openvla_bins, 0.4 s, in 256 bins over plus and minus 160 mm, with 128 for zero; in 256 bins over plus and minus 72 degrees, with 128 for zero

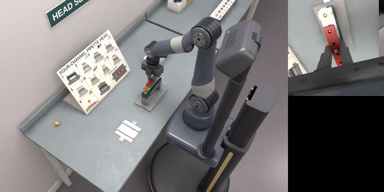R 44 -91 1459, 0 60 80, 83 44 -33, 21. Base. Camera 1262, 1 -61 -79

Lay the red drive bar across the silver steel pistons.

127 131 132 128 128 128 1 128 128 128
